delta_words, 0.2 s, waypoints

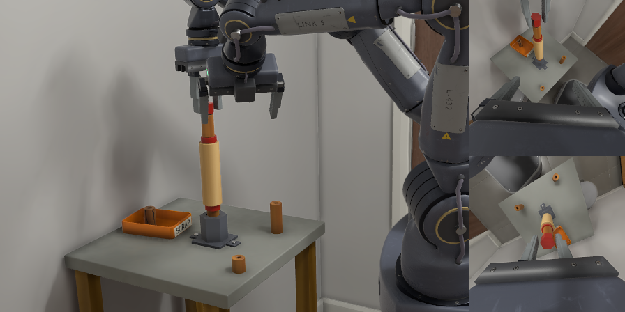R -66 272 1370, 0 100 0, -81 0 -58, 35. L -4 254 1196, -8 79 61, 99 0 13, 110. Base. Camera 563, -1 27 96, 100 5 0

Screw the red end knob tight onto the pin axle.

R right 0 ccw 28 L right 0 tipaway 0 B501500500
